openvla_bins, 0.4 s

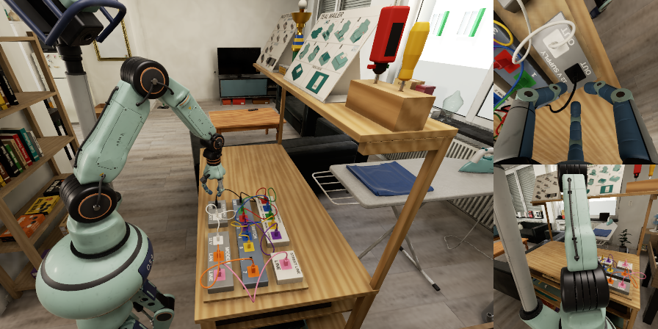R -140 122 1054, 0 86 50, -60 -40 69, 31, tips 0 -24 147, 20 12 146, -20 11 146. Base. Camera 1580, 0 -87 -50

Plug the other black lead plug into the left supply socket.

128 107 116 128 128 128 60 128 127 128 129 128 128 128 128 128 128 128 128
